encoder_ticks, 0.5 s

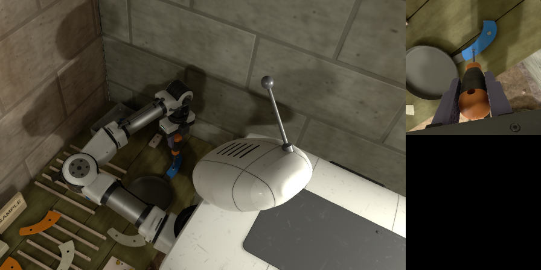R joints -8 101 75 115 -106 -99 91, 506 -329 183, 1 0 -100, -35 -94 -1, 30. Torso joints 582. Base. Camera 83 434 1237, 26 -60 -76, -87 -49 9
1957,3203,2901,3356,838,925,3082,30,582,0,0,2048

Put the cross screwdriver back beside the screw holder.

1957,3210,2890,3351,827,917,3053,21,582,0,0,2048
